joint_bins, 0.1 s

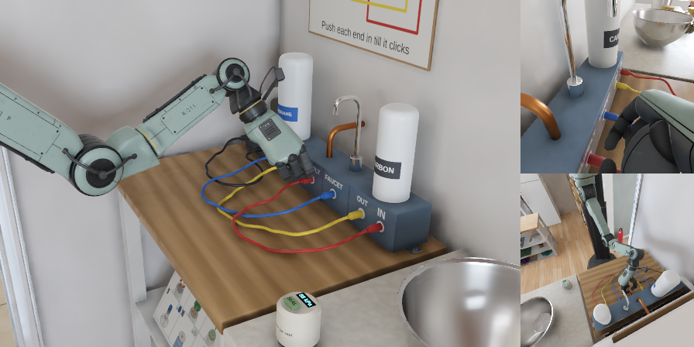R joints -33 39 78 -32 -95 104, 743 298 924, 40 33 -86, 38 -91 -18, 6, tips 20 38 128, 25 71 131, 8 54 76, -14 52 67. Torso joints 594. Base. Camera 568 -889 1465, 6 91 -41, 100 -7 0

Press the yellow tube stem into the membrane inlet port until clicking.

128 129 140 127 117 121 30 129 129 128 128 128 128 128 127 131 128 129 129 128 128 128 128
